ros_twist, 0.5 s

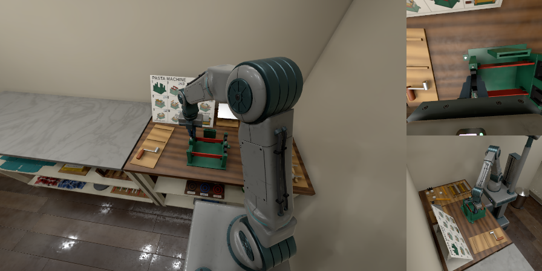R 462 285 128, 0 0 -100, 0 -100 0, 11. Base. Camera 2 161 656, 65 9 -75, 14 -99 0

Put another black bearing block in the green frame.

twist: {linear: {x: 0.002, y: 0.000, z: -0.021}, angular: {x: 0.00, y: 0.01, z: 0.00}}
gripper: {position: 0.000}
cmd_vel: {linear: {x: 0.000, y: 0.000}, angular: {z: 0.000}}
